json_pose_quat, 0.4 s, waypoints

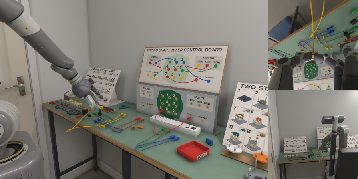R 491 142 127, 55 -11 -83, 42 89 16, 4, tips 0 -15 159, 30 94 176, 0 12 160, -30 98 175. Base. Camera 47 -651 416, 65 73 -22, 75 -66 -1
{"arm": {"position": [0.491, 0.142, 0.127], "rotation": [0.294, 0.231, 0.927, 0.012], "gripper": 0.004, "thumb": [0.000, -0.015, 0.159], "index": [0.030, 0.094, 0.176], "middle": [0.000, 0.012, 0.160], "ring": [-0.030, 0.098, 0.175]}, "base": [0.000, 0.000, 0.000]}

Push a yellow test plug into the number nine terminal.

{"arm": {"position": [0.491, 0.143, 0.132], "rotation": [0.294, 0.223, 0.929, 0.014], "gripper": 0.000, "thumb": [0.000, -0.001, 0.149], "middle": [0.000, -0.009, 0.146], "ring": [-0.030, 0.096, 0.176]}}
